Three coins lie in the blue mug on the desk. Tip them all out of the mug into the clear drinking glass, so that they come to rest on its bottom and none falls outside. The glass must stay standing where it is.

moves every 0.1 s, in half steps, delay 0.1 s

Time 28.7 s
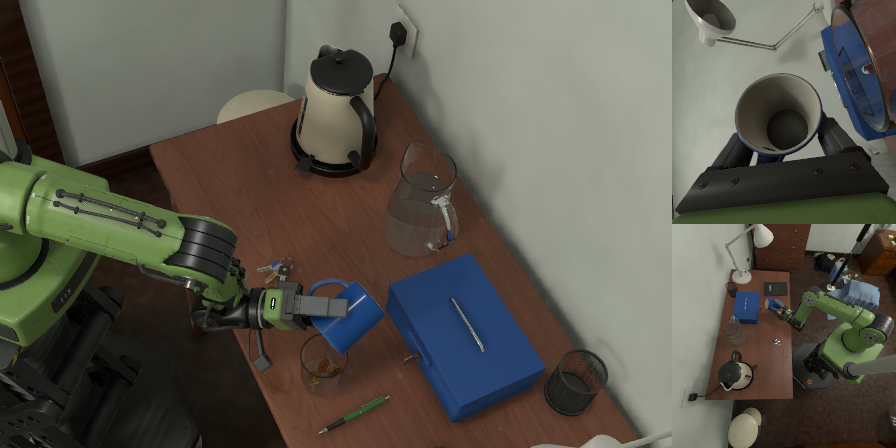C555 R532809418596476484528592529079e474760414

hold
hold
R498496500
R500496500497500503500
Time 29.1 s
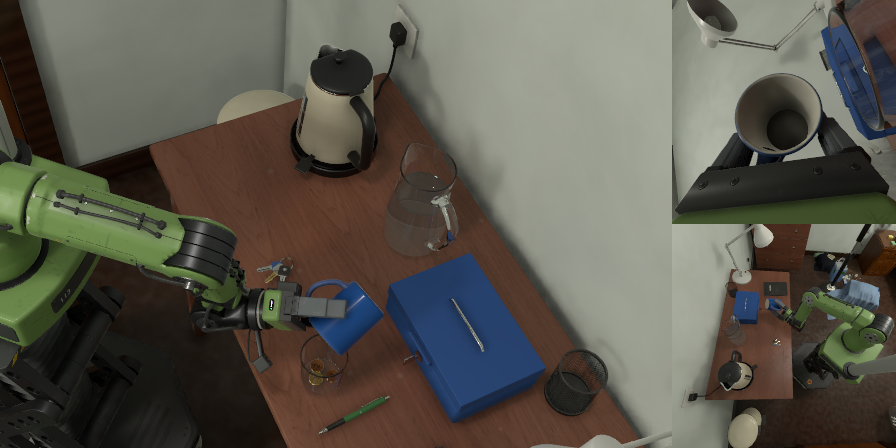C555 R532809418596476484528591529079e474760414

R505496505489500512500
R510498509482500522500
R512498509479500528500
R508498508476500529500
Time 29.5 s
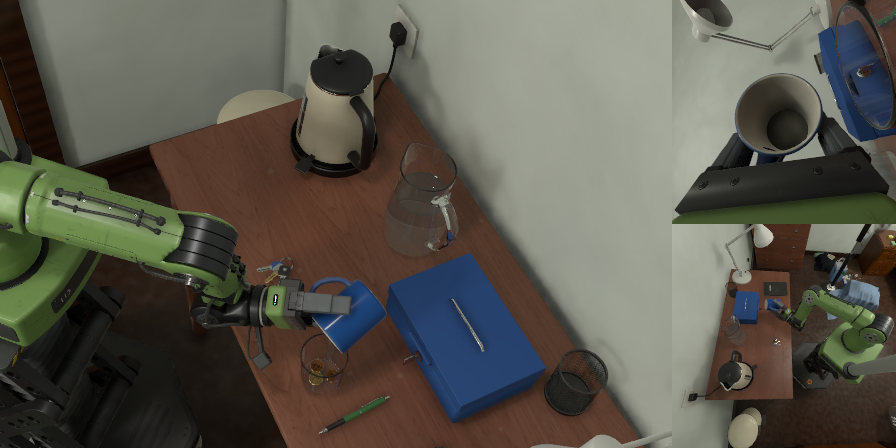C555 R534809419598484485519596522079e475756414

R508496508476498529500
R507494506477496527500
R505494505477496527500
R502492507476496529500
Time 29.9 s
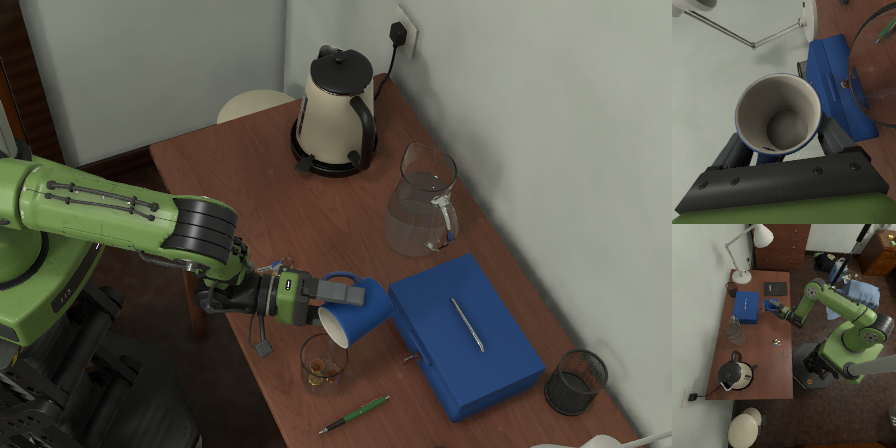C555 R536809421599504488497600505079e475746414

R498490508476494529500
R495490511477490527500
R495490513477490525500
R494488515475490525500
